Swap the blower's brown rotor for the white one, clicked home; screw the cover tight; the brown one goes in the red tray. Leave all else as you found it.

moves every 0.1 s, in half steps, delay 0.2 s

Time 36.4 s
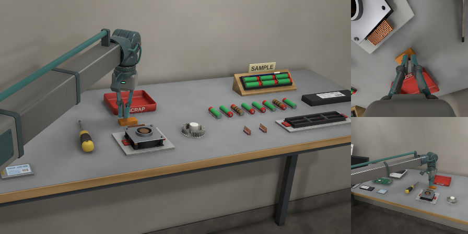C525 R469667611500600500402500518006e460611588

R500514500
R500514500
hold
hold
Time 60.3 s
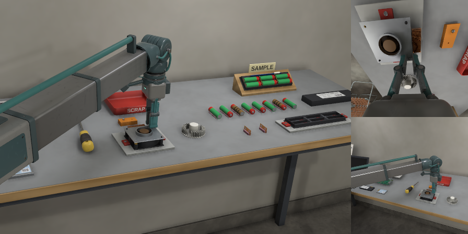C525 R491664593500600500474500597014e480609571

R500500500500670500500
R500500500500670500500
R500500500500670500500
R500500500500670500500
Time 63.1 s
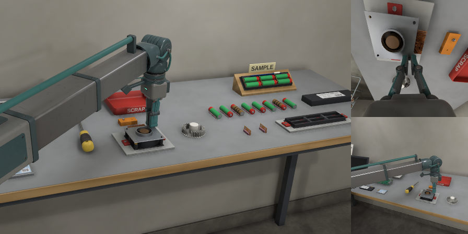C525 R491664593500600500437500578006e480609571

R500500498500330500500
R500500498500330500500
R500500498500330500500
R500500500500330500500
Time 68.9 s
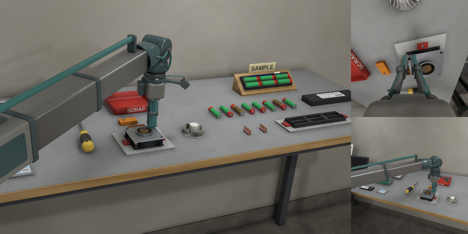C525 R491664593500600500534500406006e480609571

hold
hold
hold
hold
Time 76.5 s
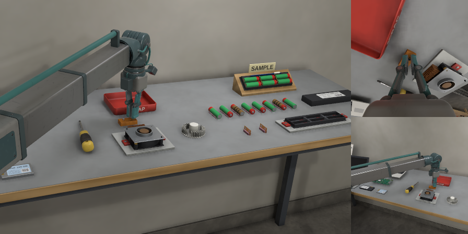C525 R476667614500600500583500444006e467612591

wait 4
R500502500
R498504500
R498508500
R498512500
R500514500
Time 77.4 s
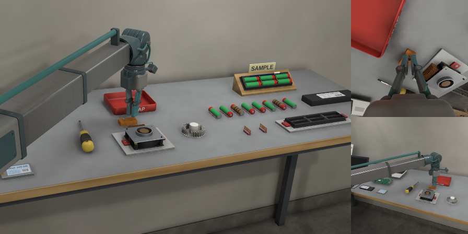C525 R476666614500600500583500444006e467611591

R500514500
R500510500
hold
hold
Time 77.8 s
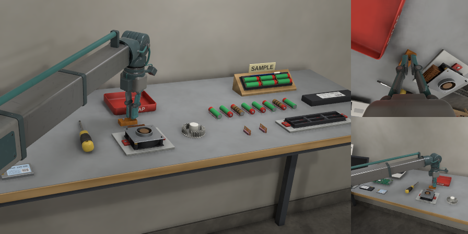C525 R476668614500600500583500444006e466613591

hold
R500500500500500500540
R500500500500500500540
R500500500500500500540
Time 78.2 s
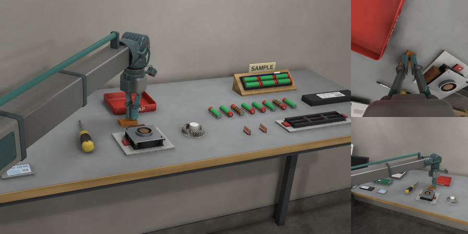C525 R476669614500600500583500444006e466613591

R500500500500500500540
R500500500500500500534
hold
hold
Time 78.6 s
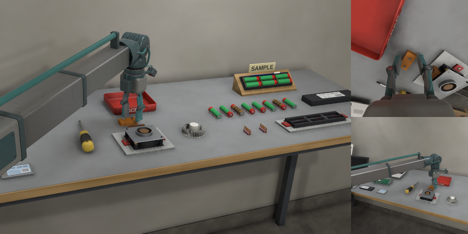C525 R476669614500600500583500444047e466613591

hold
R500498500
R500490500
R500476500
R501452498
R503432489503500497500
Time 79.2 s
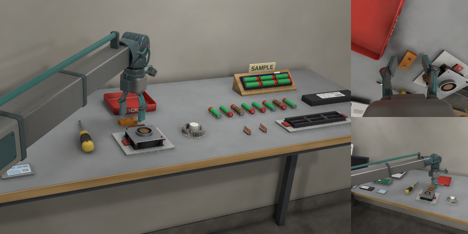C525 R476669614500600500583500444061e466613591

R513436460514504488500
R523454426526508479500
R532474397536512472500
R537488384541512467500
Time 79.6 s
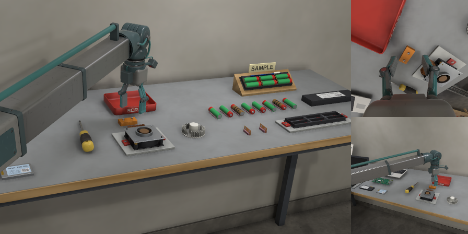C525 R476661613501600502583500444061e466606589

R538496379543512467500
R539498381543510467500
R534508397540508470500
R527516417536506472500
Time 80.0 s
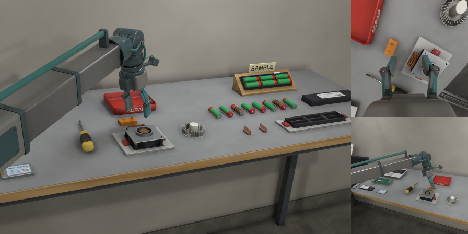C525 R481657597517596521579499439061e461605562

R518526446528502479500
R509528469519500485500
R503528487
R501524496
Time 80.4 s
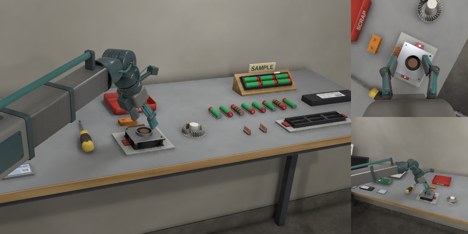C525 R486659582532587538577500436061e457612538

R500516500
R500508500
hold
hold
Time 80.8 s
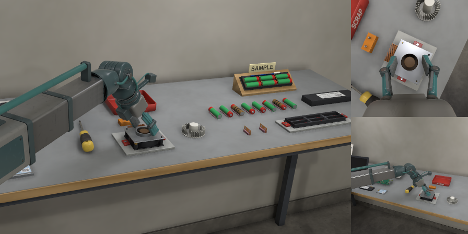C525 R487663581535584542577500436061e456617534

hold
R500500500500500500482
hold
hold
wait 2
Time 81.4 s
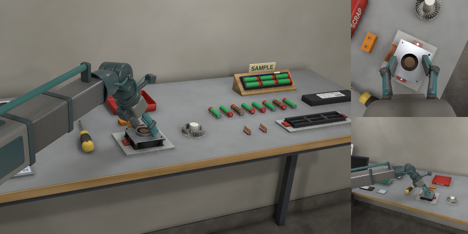C525 R487663581535584542577500436060e456617534

hold
R500496500
R500488500500500500492
R498476499
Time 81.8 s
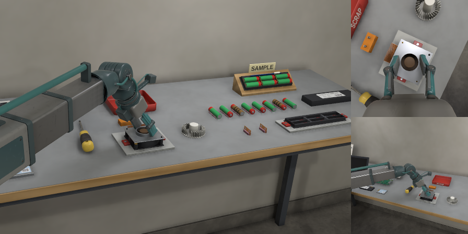C525 R487663581535584542577500436049e456617534

R496462499
R471456493500498500500
R434462483500494502500
R392474471500488502500
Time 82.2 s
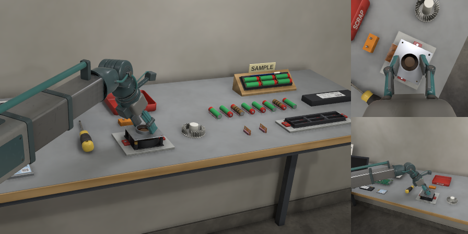C525 R486661581535584542577500436049e455615534

R359486463500484502500
R341494457500480502500
R332498455500480502500
R330500454500478502500
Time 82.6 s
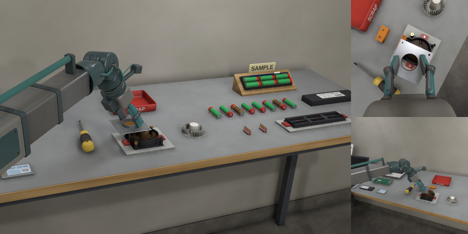C525 R473656577533584544580501440049e445610529

R330500454500476500500
R330502454500474500500
R330504454500474498500
R350526459500476500500
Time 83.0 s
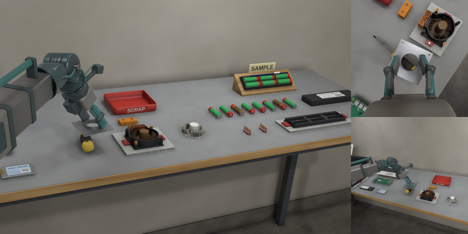C525 R447655570527584548586501449049e425610519

R389560470500482500500
R434582481
R469584491
R487566497
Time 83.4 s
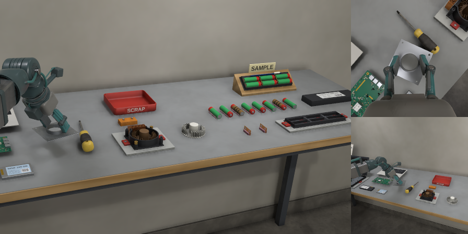C525 R424658564522583551592500460049e407613510

R496546499500498500500
R498528500
hold
hold
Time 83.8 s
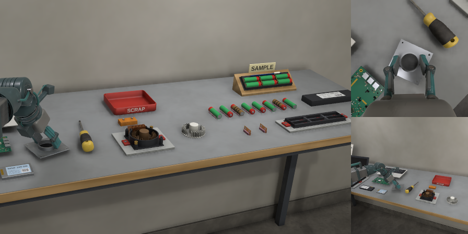C525 R420670563521583551593500462049e405622509

hold
R500502500500500500510
R500502500500500500508
hold
hold
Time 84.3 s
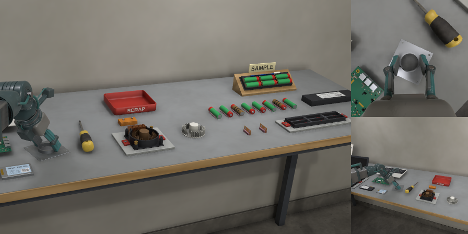C525 R420671563521583551593500463049e405624509

R500498500
R500488500
R500474500
R500448500
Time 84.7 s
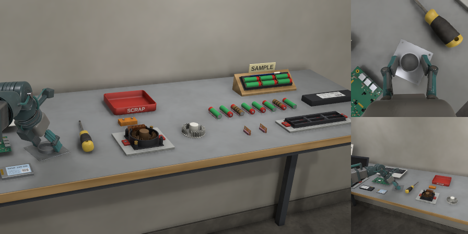C525 R420672563521583551593500463057e405624509

R507426502
R540422511500506500500
R581434521500514500500
R619458532502520500500
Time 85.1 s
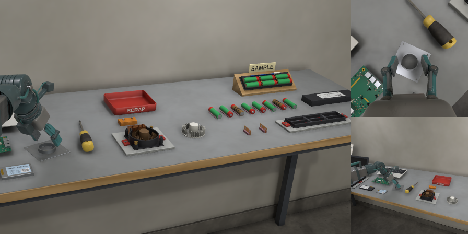C525 R420666563521583551593500463057e405619509

R644480539504522499500
R654492540504522499500
R658498539504522499500
R660498541503522497500
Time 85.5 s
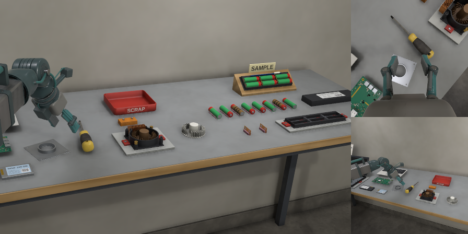C525 R434657567524583550590500455057e415612514

R659500541505522497500
R659500541505520495500
R654502538505518495500
R636508534503516495500
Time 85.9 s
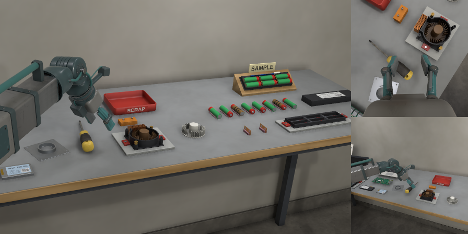C525 R459657573531582548584501446057e433612522

R612518528503512495500
R575528519
R542534510501504498500
R519532503
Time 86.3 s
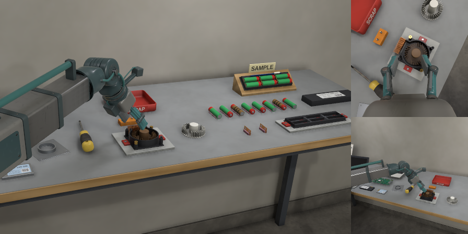C525 R481658579536580547579500438057e449614529

R506526500
hold
hold
hold
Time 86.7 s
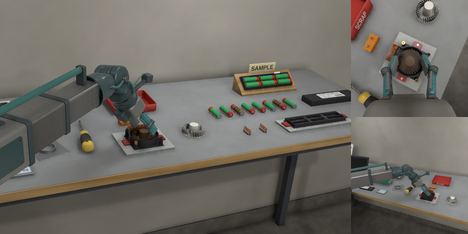C525 R486663580538580547578500437057e453618531

hold
R500500500500500500460
R500500500500500500460
R500500500500500500460
hold
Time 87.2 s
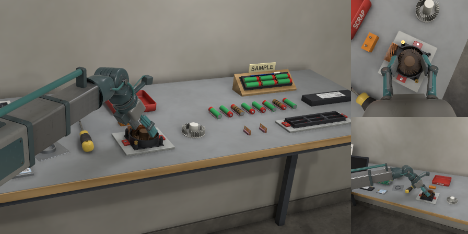C525 R486664580538580547578500437057e453619531

R500500500500500500460
R500500500500500500463
hold
hold
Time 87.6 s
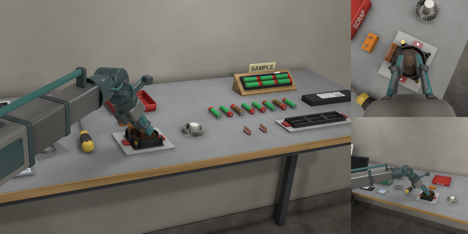C525 R486664580538580547578500437027e453619531

hold
R500494500
R500486500
R500476500
R500466500
R500454500
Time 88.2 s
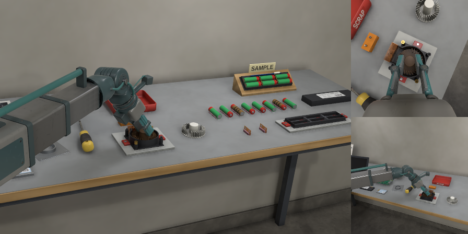C525 R486664580538580547578500437026e453619531

R499460504
R494458526500498500500
R487456555500496500500
R479468596498492500500
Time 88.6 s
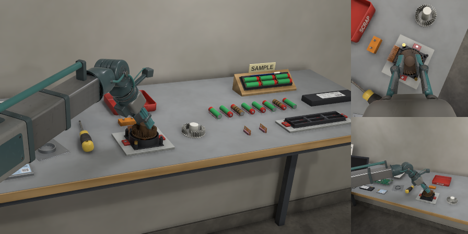C525 R486657580538580547578500437026e453614531

R473480630498490499500
R468490652500488498500
R464498663500488500500
R465500667500488500500
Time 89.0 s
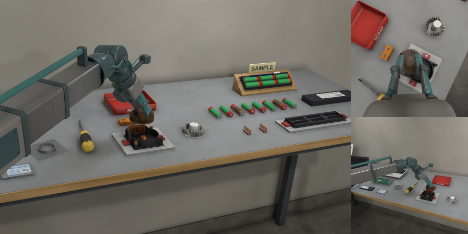C525 R483652594536580548580499440026e452609542

R463500668500488500500
R463500668502488500500
R463500666502488501500
R467508650502490501500
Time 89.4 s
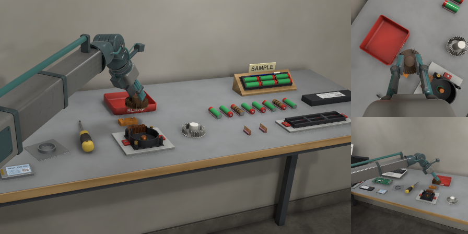C525 R477652620534580550584499445026e450609565

R472516628
R481526589
R488530552
R495524522500498500500
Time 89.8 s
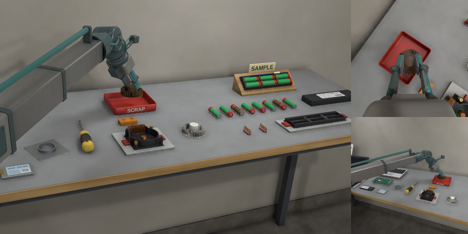C525 R473654643531580552586500449026e448609588

R498514507
hold
hold
hold
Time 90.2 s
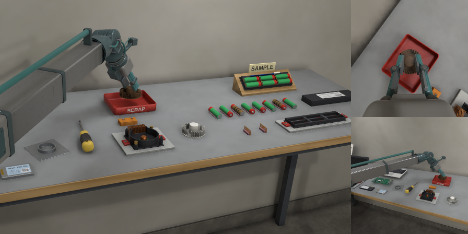C525 R471657647530580552587500450026e447613594

R500512500
R500524500
R500538500
R500546500
R500542500
R500532500
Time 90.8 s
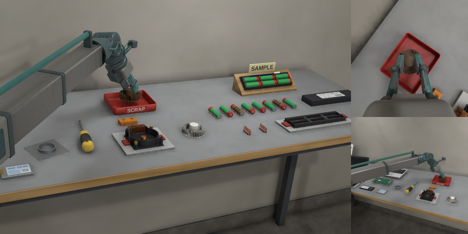C525 R471660647530580552587500450026e447615594

R500518500
hold
hold
hold
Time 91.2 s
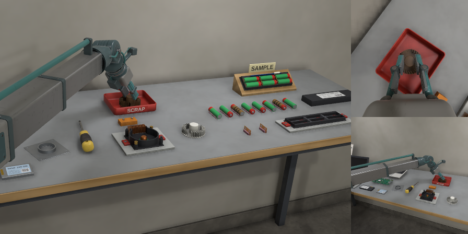C525 R471665647530580552587500450026e447620594

hold
R500502500500500500520
hold
hold
hold
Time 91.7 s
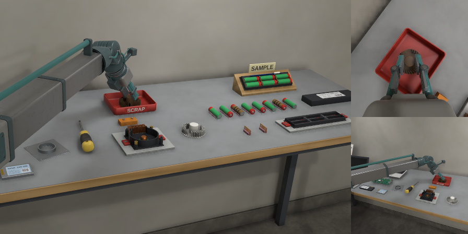C525 R471666647530580552587500450026e447621594

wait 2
R500498500
R500488500
R503476497
R521464485500502500500
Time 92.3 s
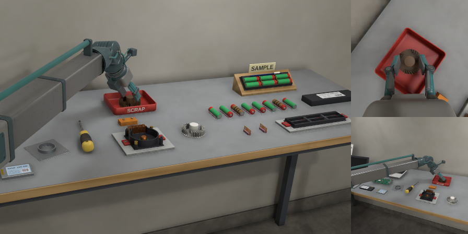C525 R471666647530580552587500450046e447621594

R541458465500506500500
R573466439498510500500
R597480416498514500500
R616492401498516500500
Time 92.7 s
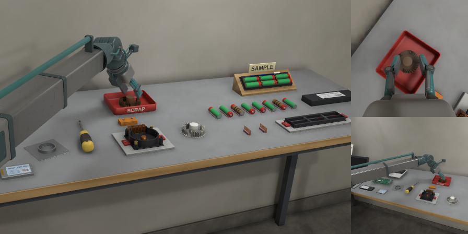C525 R474661646531580552586500449046e449617592

R624498395498518500500
R626498393500518500500
R628500392500518500500
R628500392500518500500
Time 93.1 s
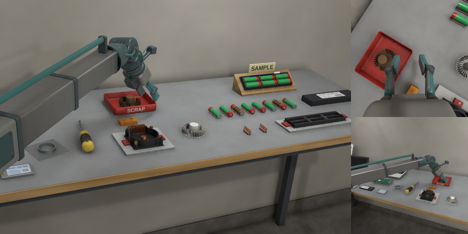C525 R490659632534580549582500443046e461614581

R626500394500520500500
R614500404500518500500
R599500416500516500500
R575502436500512500500
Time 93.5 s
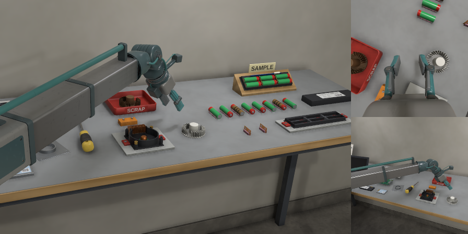C525 R509659616539580545576500435046e476614568

R552502454
R531504474500506500500
hold
hold
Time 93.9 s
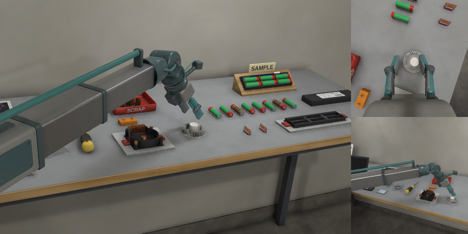C525 R523659604542580543571500430046e486615559

hold
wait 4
R498508499
R498520499
R497532497
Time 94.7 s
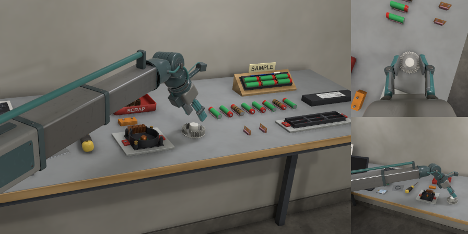C525 R524659603542580542570500429046e487615558

R498538499
R498536499
R500528500
R500518500
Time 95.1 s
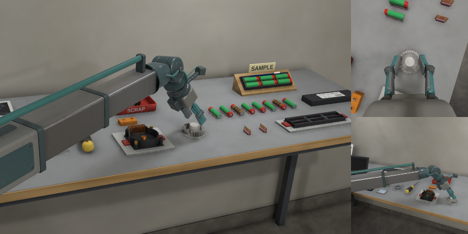C525 R524663602542580542570500429046e487618557

hold
hold
hold
hold
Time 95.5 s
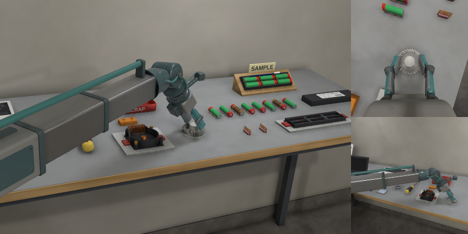C525 R524667602542580542570500429046e487621557

R500500500498500500460
R500500500500500500460
R500500500500500500460
hold
R500500500500500500460
hold
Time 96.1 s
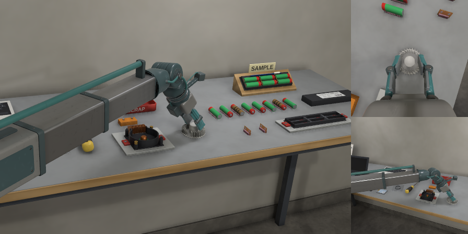C525 R524667602542580542570500429036e487621557

hold
hold
R500494500
R500484500
R500462498
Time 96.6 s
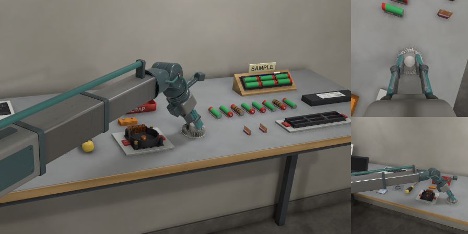C525 R524667602542580542570500429026e487621557

R498434499
R478422487500498500500
R442426467500496500500
R406448445500492500500
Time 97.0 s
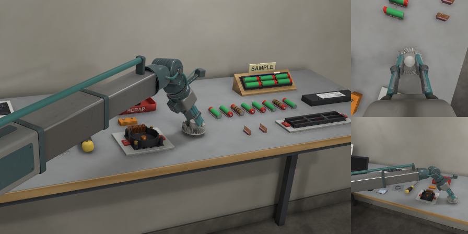C525 R524663602542580542570500429026e487618557

R380468431500492500500
R367486422500490500500
R364496418500490500500
R372504423500490500500
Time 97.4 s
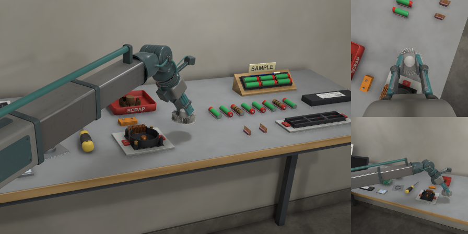C525 R513653596541580543572500431026e477609550

R387514433500490500500
R416522451
R447530470
R476528485
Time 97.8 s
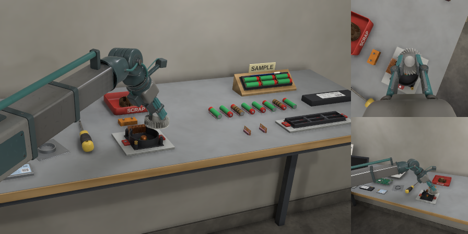C525 R493653584539580545576500435026e459609536

R490520494
R498510499498498500500
hold
hold
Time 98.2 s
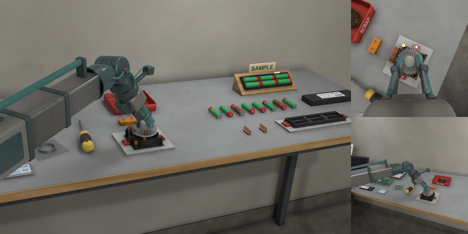C525 R486657580538580546577500436026e454613532

R500500500
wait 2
R498504500
R498510500
R498518500
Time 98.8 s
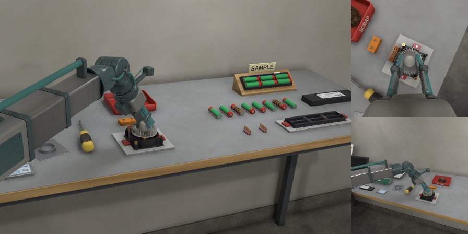C525 R486657580538581546577499437026e454613532

R500526500
R500530500
R500528500
R500524500
